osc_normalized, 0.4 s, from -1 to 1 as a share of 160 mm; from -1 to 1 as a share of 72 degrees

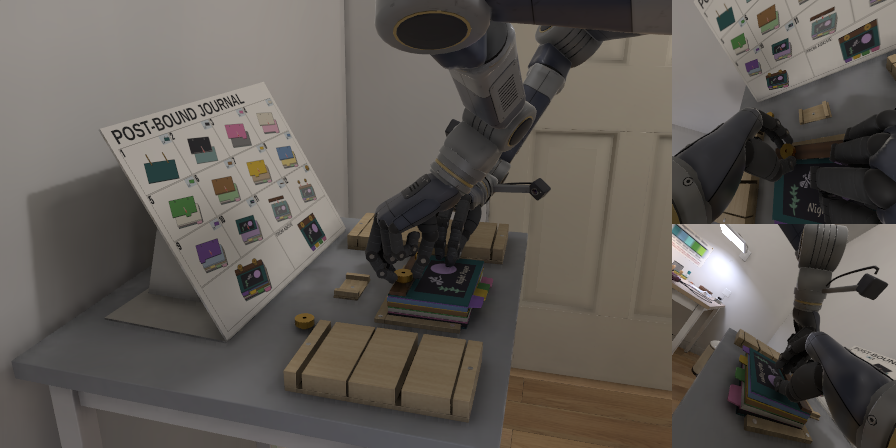R 398 -38 55, 12 71 -70, 13 69 72, 10, tips 15 36 124, 24 61 125, 6 61 126, -10 40 66, -21 39 60. L 448 35 57, 0 0 -100, -93 -36 0, 18, tips 15 -29 124, 24 -62 126, 6 -63 125, -9 -40 62, -21 -39 56. Base. Camera 281 813 414, 30 -89 -34, -95 -31 -3

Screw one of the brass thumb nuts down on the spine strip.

[0.000, 0.000, 0.000, 0.000, 0.000, 0.000, 0.06, -0.001, -0.011, -0.001, 0.000, 0.000, 0.000, 0.000, 0.000, 0.000, 0.000, 0.000, 0.000, 0.000, 0.000, 0.000, -0.001, 0.000, -0.006, 0.001, 0.001, -0.544, 0.95, 0.002, -0.025, -0.014, -0.004, 0.010, -0.005, -0.001, 0.006, 0.000, -0.006, 0.000, -0.017, -0.003, 0.001, -0.010, 0.000, 0.000, 0.000]
